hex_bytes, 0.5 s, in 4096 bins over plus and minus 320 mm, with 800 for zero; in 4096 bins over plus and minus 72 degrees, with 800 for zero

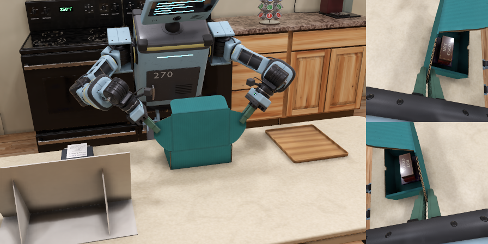R -116 638 1387, 64 77 9, 16 -2 -99, 6. L 213 638 1454, -61 77 -16, -23 2 97, 6. Base. Camera 1559, -1 40 91, 100 3 0

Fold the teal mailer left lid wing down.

7FF7F97FF7ED7FF814F9880080980081A7FF7E5F90800800800
